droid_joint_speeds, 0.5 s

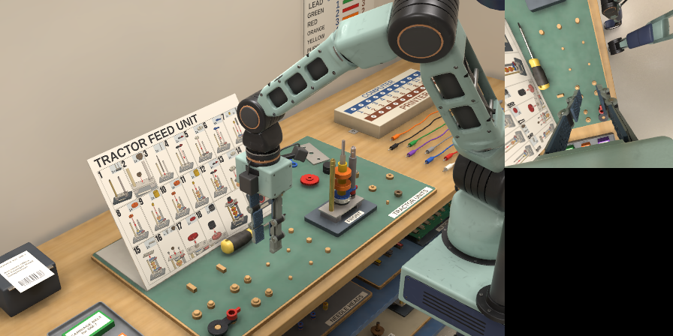R joints -78 28 -54 118 31 49 97, 370 227 945, -1 0 -100, -100 0 1, 36. Torso joints 352. Base. Camera -379 981 1748, 62 -60 -52, -71 -70 -4

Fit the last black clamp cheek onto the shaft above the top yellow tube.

[-0.09, 0.43, 0.26, -0.32, 0.30, -0.02, 0.26, 0.74, -0.001, 0.000, 0.000, 0.000]
